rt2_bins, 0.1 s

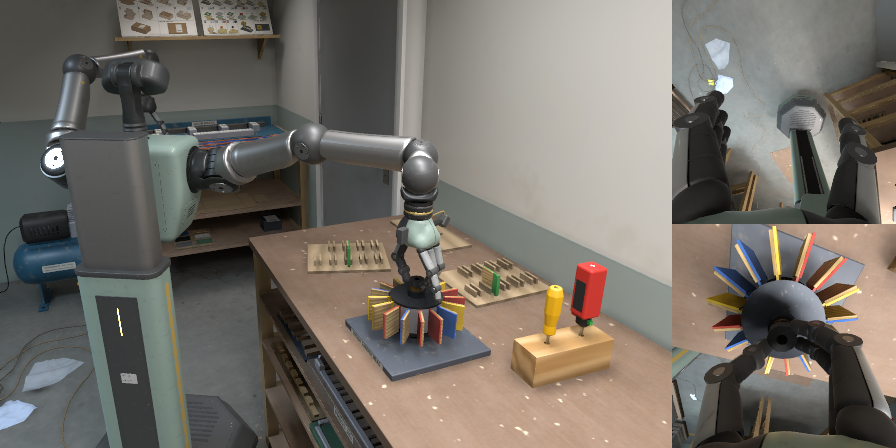R -298 -768 155, 1 0 -100, -64 -77 -1, 24, tips 0 -22 145, 23 15 145, 0 19 146, -23 78 145. L 605 235 277, 1 0 -100, 0 -100 0, 126, tips 0 76 145, 23 -74 147, 0 -74 147, -23 -74 147. Base. Camera -1366 -728 678, 93 11 -35, 12 -99 -1

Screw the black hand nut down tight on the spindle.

0 128 129 128 128 129 116 238 128 128 128 128 128 128 128 128 128 128 128 128 128 128 128 128 128 128 0 128 128 128 128 128 128 128 128 128 128 128 128 128 128 128
